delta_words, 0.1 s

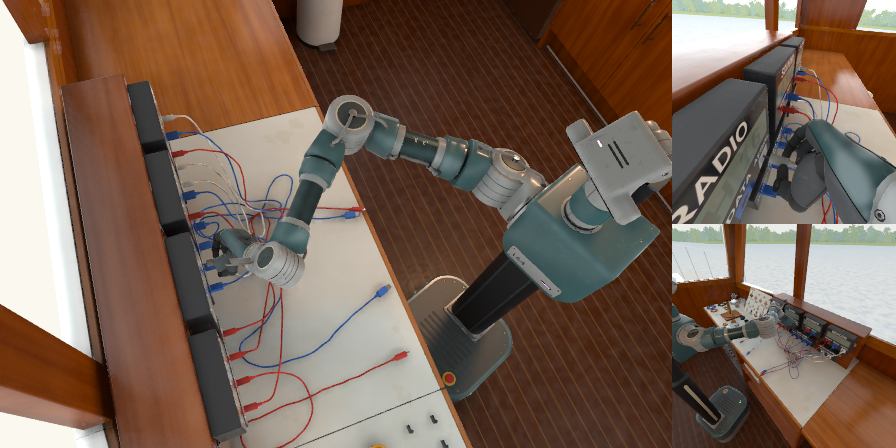R -177 991 409, -51 85 -15, -30 -1 95, 2, tips 17 34 106, 18 57 108, 7 45 62, -10 43 56, -22 42 51. Base. Camera 1985, 7 89 46, 100 -8 0

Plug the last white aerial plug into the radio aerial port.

R left 1 close 2t502507497i501492496m500500500r500500500l500500500
